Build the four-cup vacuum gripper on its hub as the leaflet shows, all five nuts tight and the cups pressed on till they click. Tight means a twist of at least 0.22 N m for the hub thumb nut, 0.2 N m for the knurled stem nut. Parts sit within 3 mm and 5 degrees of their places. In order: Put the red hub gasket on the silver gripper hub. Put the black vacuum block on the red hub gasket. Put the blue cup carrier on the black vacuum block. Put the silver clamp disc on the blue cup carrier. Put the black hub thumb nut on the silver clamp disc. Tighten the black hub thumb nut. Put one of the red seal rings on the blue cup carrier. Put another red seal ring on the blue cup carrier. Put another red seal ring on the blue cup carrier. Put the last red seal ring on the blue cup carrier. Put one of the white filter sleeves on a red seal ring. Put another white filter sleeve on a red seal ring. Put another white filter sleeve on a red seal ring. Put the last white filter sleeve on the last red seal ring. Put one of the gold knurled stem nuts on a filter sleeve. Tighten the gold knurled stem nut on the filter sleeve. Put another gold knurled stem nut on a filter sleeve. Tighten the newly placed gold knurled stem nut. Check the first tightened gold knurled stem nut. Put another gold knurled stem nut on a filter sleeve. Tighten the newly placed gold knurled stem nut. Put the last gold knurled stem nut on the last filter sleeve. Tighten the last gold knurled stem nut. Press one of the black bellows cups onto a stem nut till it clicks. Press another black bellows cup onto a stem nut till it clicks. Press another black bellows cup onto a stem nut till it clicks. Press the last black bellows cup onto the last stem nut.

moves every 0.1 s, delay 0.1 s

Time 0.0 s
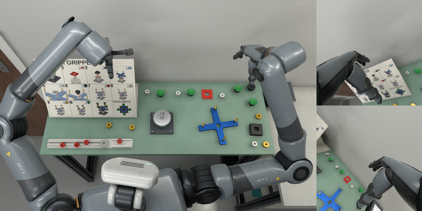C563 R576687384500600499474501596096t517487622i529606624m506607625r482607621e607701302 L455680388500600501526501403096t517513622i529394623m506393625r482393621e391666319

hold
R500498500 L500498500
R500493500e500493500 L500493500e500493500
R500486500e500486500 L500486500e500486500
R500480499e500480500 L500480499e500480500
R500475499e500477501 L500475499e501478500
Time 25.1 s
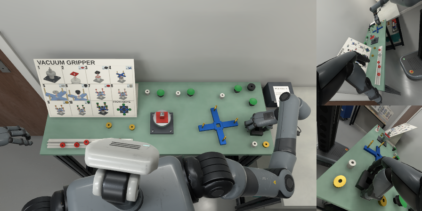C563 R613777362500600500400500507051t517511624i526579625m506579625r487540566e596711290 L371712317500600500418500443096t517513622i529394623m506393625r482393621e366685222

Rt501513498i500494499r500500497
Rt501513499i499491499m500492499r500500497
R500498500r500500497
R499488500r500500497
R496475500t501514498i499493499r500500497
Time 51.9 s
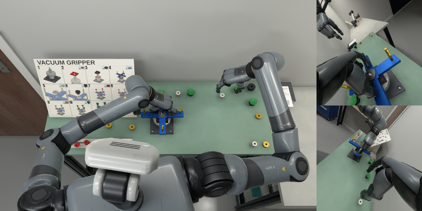C563 R571728386500600500401500516039t517509624i527584625m506544575r487540567e602697300 L504753373500600500400500499023t517481608i526426609m506457574r487459565e409710321

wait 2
Rt500497500i500503500m500500504
Rt500491501i501510501m500502521
Rt500484500i502518500m500523542
Rt501482498i502517498m500555544
Rt501487497m500554528
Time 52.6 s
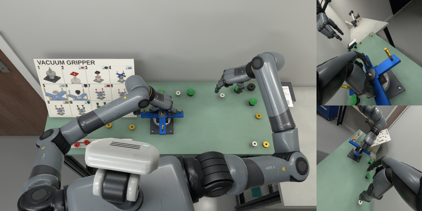C563 R571728386500600500401500516063t516497624i528599626m506553607r487540567e602697300 L504753373500600500400500499023t517481608i526426609m506457575r487460566e409710321

Ri500505498m500541508
Rt500497499m500519499
Rm500509499
hold
R503500499500501500500t500512502i500498500m500494500 L500495500
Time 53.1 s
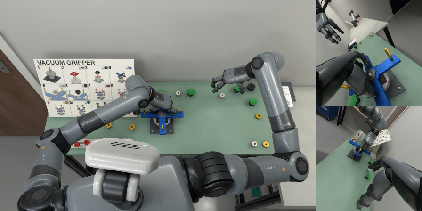C563 R571728386500600500401500516096t517487622i529602625m506607624r487540567e602697300 L504753373500600500400500499023t517481608i526426609m506457575r487460566e409710321

R512503496501502500500t500517502i499492500m500487500 L500484500
R523507495502503501500t500517502i499490500m500487501e501501488 L500473500
R536512499504504501500t500512500i499492499m500487500 L500467500
R546516507506506500500t500512500i499493499m500488500 L496469498
R549519516508508500500t500506500i499490500m500488500 L486478496500499500500
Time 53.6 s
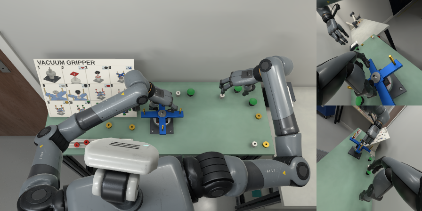C563 R583732386499600505402498521068t517506624i528591625m506591625r487540567e602699296 L504741372500600500400500499023t517481608i526426609m506457575r487460566e408706323

R547522523509509500500t500505500i499490500m500495500 L471488493500498500500
R543525528509510500500i500496500m500495500 L453496488499496500500
R539528532510511499500t500499500i500501500m500499500 L440500485499494500500
R533531534510511498500t500505500i500498500m500496500r500500499 L435503483500493500500
R527534535509510498500t500499500i500499500m500499500r500499500 L434504482500492501500
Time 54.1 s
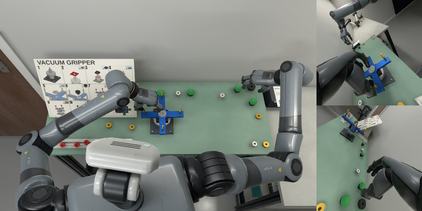C563 R607746401500598521408492538054t517512624i527583625m506581625r487540567e598704305 L482736367501600501400501492023t517481608i526426609m506457575r487460566e386708310

R521537535508509498500t500507499i500495499m500496499r500500499 L434505482499492501500
R514536532507507498500t500499500i500499500m500501500r500500501 L434506482499492500500
R507530525505505498500m500501500 L434507482499492500500
R502523517503503498500 L434507482499492501500
R500517508 L434507482499492501500
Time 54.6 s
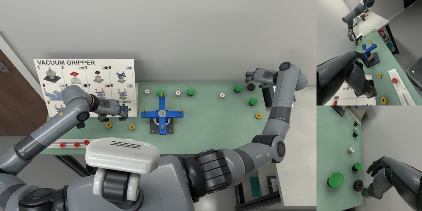C563 R615764418505595531413489548049t517514624i527580625m506580624r487540567e590707320 L447739357501600501403501476023t517481608i526426609m506457575r487460566e365703281

R500511502 L437506483499493501500
R500506500 L444505485499494500500e484472459
R500503500 L454505488499496500500
L467504492
L480502496499499501500
